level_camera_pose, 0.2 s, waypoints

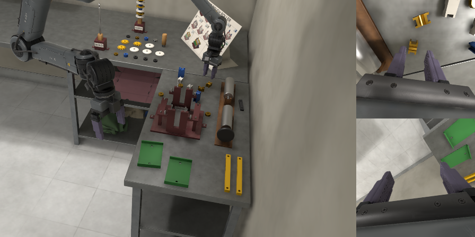R -146 801 920, 14 98 -10, 56 0 83, 94. L 272 1007 1653, -1 100 -1, -80 0 60, 39. Base. Camera 1084, 6 62 78, 99 -10 0
R464700480514598490556500583094 L568752663499600499420500560039 B500500500

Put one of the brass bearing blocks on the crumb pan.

R464700480514599491555500583094 L570758665499600499420500560039
